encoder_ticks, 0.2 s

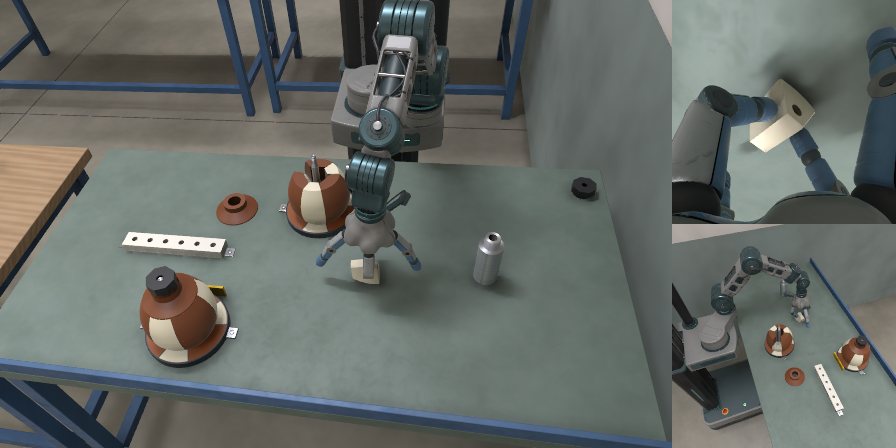R joints -53 61 34 93 5 52 -17, 583 50 897, 0 -5 -100, 100 9 0, 24, tips 0 -22 156, 100 0 155, 0 22 156, -104 0 153. Torso joints 594. Base. Camera 1253 164 1785, -65 -17 -74, -16 98 -9
1446,2746,2439,3102,2103,2645,1852,24,0,-22,156,100,0,155,0,22,156,-104,0,153,594,0,0,2048

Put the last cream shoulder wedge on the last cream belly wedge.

1376,2702,2463,3079,2308,2615,1805,10,0,-14,153,98,0,155,0,10,151,-99,0,156,592,0,0,2048
